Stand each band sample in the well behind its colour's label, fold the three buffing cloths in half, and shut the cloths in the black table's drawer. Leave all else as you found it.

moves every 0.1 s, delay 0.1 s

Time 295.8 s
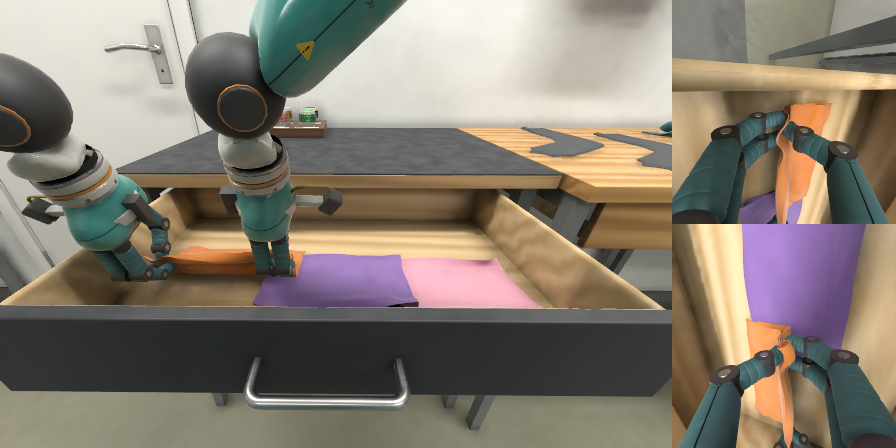C528 R482556330499593537501537407000t500495642i512509645m488507644e539456303 L435559327500593537499463593000t500506642i512493645m488495644e376493263 E500529

R501506491 L500506490497500500500
R501504493498500500500 L500504493
R500503496 L500503496
hold
hold
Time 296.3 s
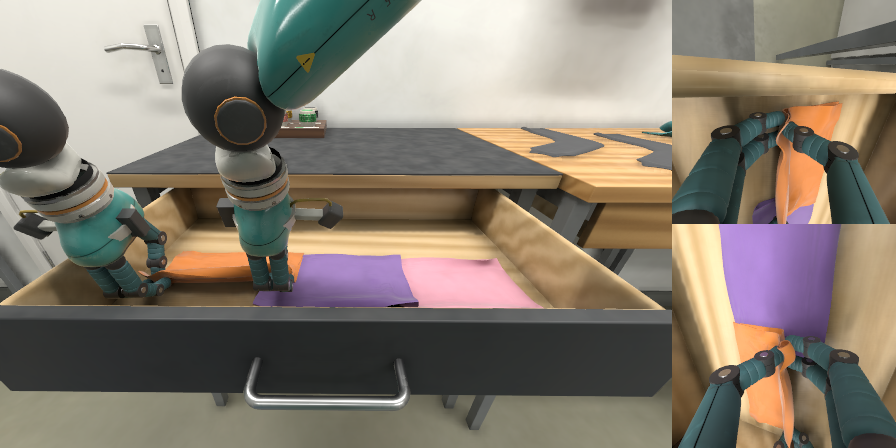C528 R482559327499594534501534406000t500495642i512509645m488507644e539457303 L435561323500594534499466594000t500506642i512493645m488495644e375494261 E500529

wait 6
R501499498t500518490i500483492m500486493 L500499499t500480489i500516492m500515493
R501499497t500515491i500485493m500488494 L500499497t500490495i500508496m500506497
R500499496t500510495i500489496m500492497 L499499496t500503501i500498500m500496501
R500499496t500498500i500499499m500502500 L499499495t500510503i500493502m500490502
R500498495t500489503i500507501m500509502 L500499495t500514503i500489502m500487502
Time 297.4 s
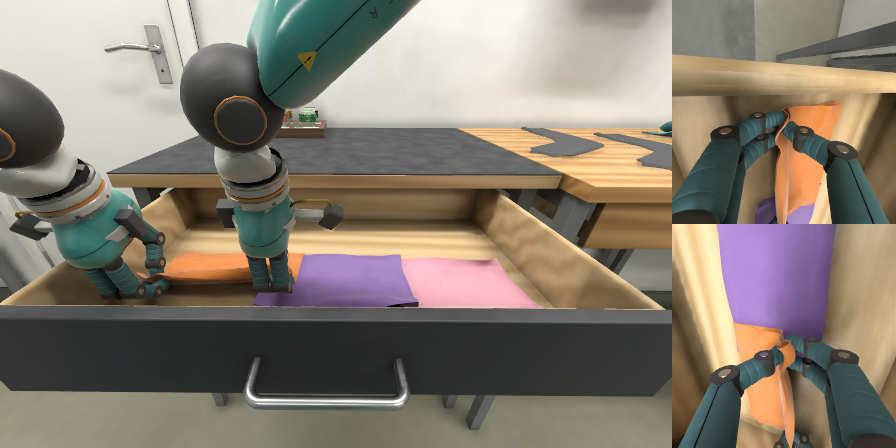C528 R482558326499594534501534406000t500494642i512509645m488507644e540457303 L435561322500594534499466594000t500506643i512492645m488494645e375493261 E500529

R500498495t500488503i500507501m500509502 L500498496t500511503i500492502m500491502
R500497496t500485503i500512502m500511502e497494499 L500496496t500508501i500492501m500492501
R500495496t500493501i500506501m500506501 L500495495i500496500m500496500
R500494495t500495500i500505500m500505500 L500494496t500503500i500496500m500496500
R500492496t500498500 L500492497
